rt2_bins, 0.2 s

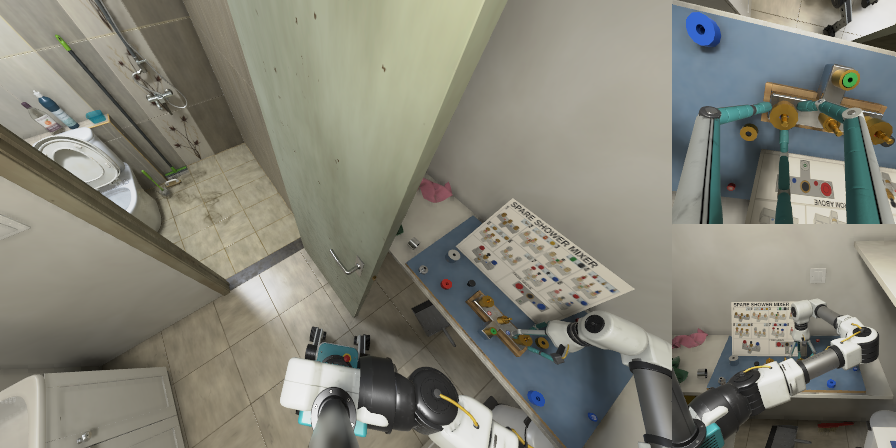R 243 -652 934, 0 0 -100, 92 39 0, 44, tips 0 -28 198, 25 15 199, -25 14 199. Base. Camera 90 -3 1831, 50 8 -86, 15 -99 -1

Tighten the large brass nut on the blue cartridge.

0 129 128 128 127 128 216 187 128 127 128 128 128 128 127 129 128 128 128 128
